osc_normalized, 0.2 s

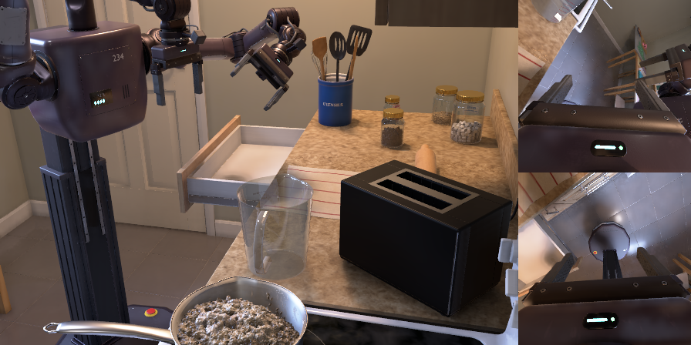R 375 28 1202, 0 0 -100, 0 -100 0, 110. L 451 203 1186, 7 -91 -41, -56 -38 74, 110. Base. Camera 1367 -855 1559, -60 70 -40, 77 64 -4

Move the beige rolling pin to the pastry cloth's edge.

[0.000, 0.000, 0.000, 0.000, 0.000, 0.000, -1.00, -0.001, -0.021, 0.008, -0.007, -0.030, -0.023, -1.00, 0.000, 0.000, 0.000]
